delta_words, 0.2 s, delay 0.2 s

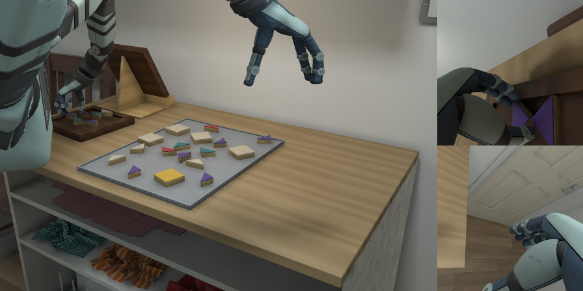R 93 162 661, 0 100 0, 96 0 30, 81, tips 13 -10 103, 18 89 104, 3 90 105, -11 90 102. L -476 459 1402, -1 100 -1, 100 1 1, 36, tips 12 -15 105, 20 -63 105, 5 -65 105, -8 -34 53. Base. Camera 499, 0 38 92, 100 0 0

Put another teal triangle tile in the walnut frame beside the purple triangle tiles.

R right 0 tipaway 0 L up 3 close 1t501500500i500500500m500501500r500500502 B500500500
